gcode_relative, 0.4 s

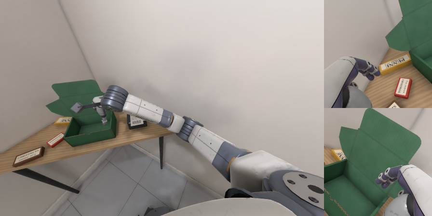R 560 145 218, 12 32 -94, 92 33 23, 84, tips 15 -3 124, 23 96 125, 7 96 125, -10 40 66, -22 39 59. L 515 543 219, 19 -29 -94, -97 12 -23, 84, tips 15 3 124, 23 -96 126, 6 -96 126, -10 -40 66, -21 -39 60. Base. Head -18 43. Camera 131 -26 594, 70 -22 -68, -30 -95 0

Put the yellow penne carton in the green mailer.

T1 G91 G1 X0.0 Y0.0 Z0.0 A0.0 B0.0 C0.0 S83.6
T2 G91 G1 X0.0 Y0.0 Z0.0 A0.0 B0.0 C0.0 S84.2
M100 (base) 10.1 8.7 -8.3
